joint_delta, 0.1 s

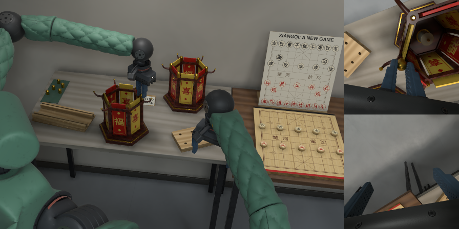R joints 150 79 -121 127 -64 106 -131, 499 -434 299, 0 0 -100, 0 100 0, 110. L joints 119 26 -108 99 114 -82 60, 752 4 214, 0 0 -100, 12 99 0, 16. Torso joints 462. Base. Camera -432 -790 1256, 68 37 -63, 51 -86 4

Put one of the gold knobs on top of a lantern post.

L500500500500500499500515 B500500500
